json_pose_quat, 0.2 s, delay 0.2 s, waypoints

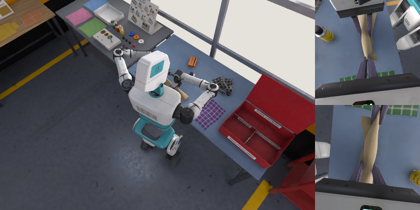R 390 37 15, 3 14 -99, 97 -23 0, 32. L 425 170 70, -10 -41 -90, -97 23 0, 6. Base. Camera -461 -442 1489, 37 32 -87, 53 -84 -8
{"right": {"position": [0.390, 0.037, 0.015], "rotation": [0.045, -0.782, -0.620, -0.054], "gripper": 0.032}, "left": {"position": [0.425, 0.170, 0.070], "rotation": [0.170, 0.607, -0.765, 0.136], "gripper": 0.006}, "base": [0.000, 0.000, 0.000]}

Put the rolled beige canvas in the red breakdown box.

{"right": {"position": [0.390, 0.037, 0.016], "rotation": [0.044, -0.780, -0.622, -0.055], "gripper": 0.023}, "left": {"position": [0.425, 0.170, 0.069], "rotation": [0.170, 0.607, -0.764, 0.136], "gripper": 0.046}}
